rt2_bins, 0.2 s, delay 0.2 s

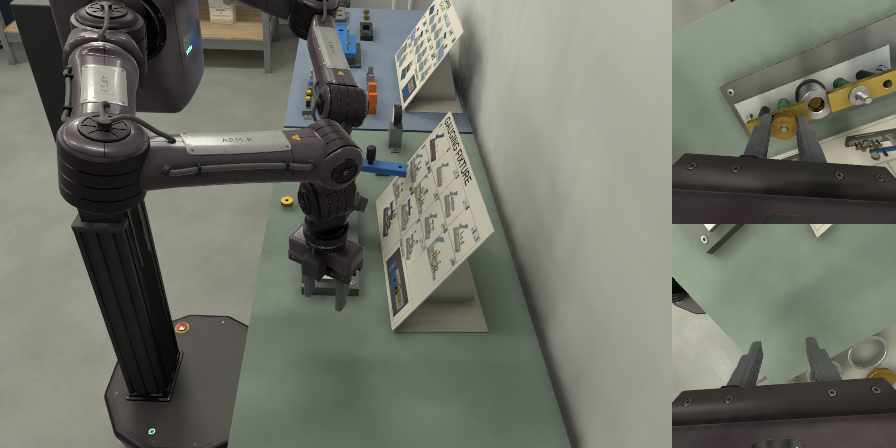R 405 -383 1047, 0 0 -100, 87 -49 0, 50. L 411 -118 973, 0 0 -100, 44 90 0, 28. Base. Camera 421 -1049 1754, 0 77 -64, 100 2 3

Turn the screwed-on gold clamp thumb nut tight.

0 128 128 128 128 128 128 139 128 128 128 128 128 64 254 128 128 128
